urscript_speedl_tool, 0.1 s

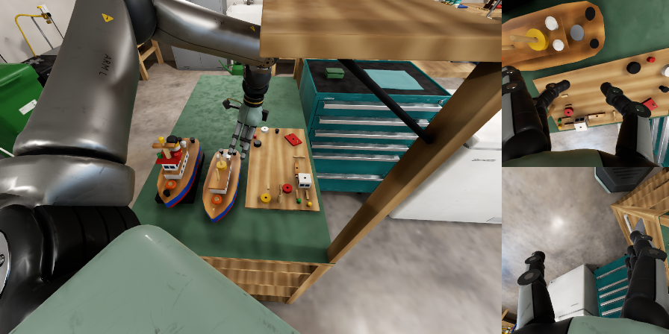R 508 332 -20, 0 100 0, -84 -1 54, 126, tips 0 -75 145, 23 74 147, 0 74 147, -23 74 147. L -13 459 543, -13 99 1, 36 4 93, 48, tips 0 34 145, 23 -98 133, 0 -32 147, -23 -102 129. Base. Head 33 48. Camera 1466, 0 75 66, 100 0 0

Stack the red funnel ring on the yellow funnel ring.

speedl(in_tool([0.000, 0.000, 0.000, 0.00, 0.00, 0.00]), a=5) # right
rq_move(0) # right
set_thumb([0.000, 0.000, 0.000]) # right
set_index([0.000, 0.000, 0.000]) # right
set_middle([0.000, 0.000, 0.000]) # right
set_ring([0.000, 0.000, 0.000]) # right
speedl(in_tool([-0.021, 0.014, 0.005, -0.07, 0.07, 0.63]), a=5) # left
rq_move(157) # left
set_thumb([0.000, 0.000, 0.000]) # left
set_index([0.000, 0.000, 0.000]) # left
set_middle([0.000, 0.000, 0.000]) # left
set_ring([0.000, 0.000, 0.000]) # left
set_base([0.000, 0.000, 0.00])
set_head([0.00, 0.00])
